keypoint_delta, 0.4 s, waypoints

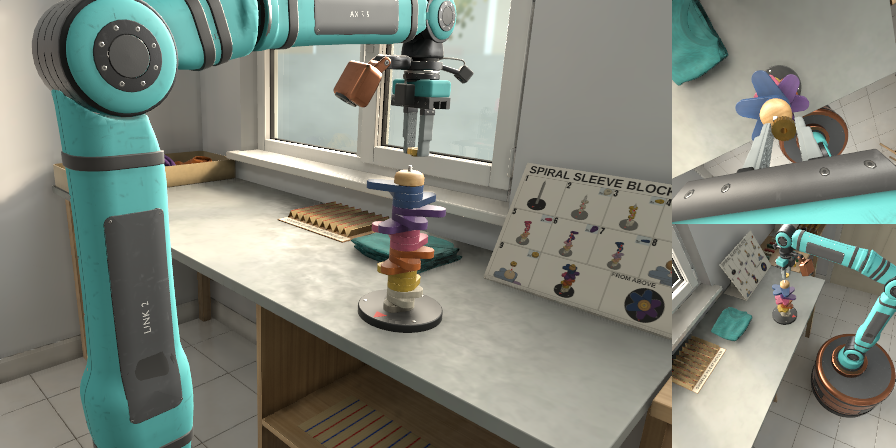R 151 133 957, 0 100 -1, 49 -1 -87, 31. Base. Camera 467, 1 28 96, 100 -3 0

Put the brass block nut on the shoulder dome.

R493510511502499495496501512 B500500500
